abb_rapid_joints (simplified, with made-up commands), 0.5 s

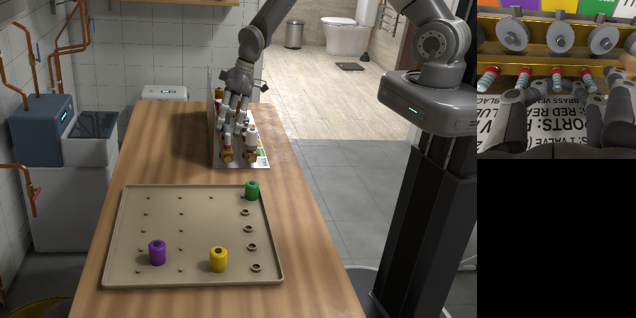R joints 59 46 17 106 -2 20 -136, 514 -368 97, 30 1 -95, 16 99 6, 10, tips 0 -17 174, 30 95 176, 0 17 177, -30 94 176. Torso joints 892. Base. Camera 891 944 677, -28 -84 -47, -96 28 6
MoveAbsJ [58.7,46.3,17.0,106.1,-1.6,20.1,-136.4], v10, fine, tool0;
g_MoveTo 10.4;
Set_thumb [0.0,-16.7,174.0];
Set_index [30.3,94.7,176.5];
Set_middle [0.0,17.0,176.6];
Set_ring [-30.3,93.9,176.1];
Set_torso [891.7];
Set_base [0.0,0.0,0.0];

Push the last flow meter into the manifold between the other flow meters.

MoveAbsJ [58.6,45.4,16.9,106.4,-2.1,21.2,-136.2], v10, fine, tool0;
g_MoveTo 0.0;
Set_thumb [0.0,8.2,162.1];
Set_index [30.3,95.5,175.9];
Set_middle [0.0,-24.5,154.0];
Set_ring [-30.3,94.8,175.9];
Set_torso [890.5];
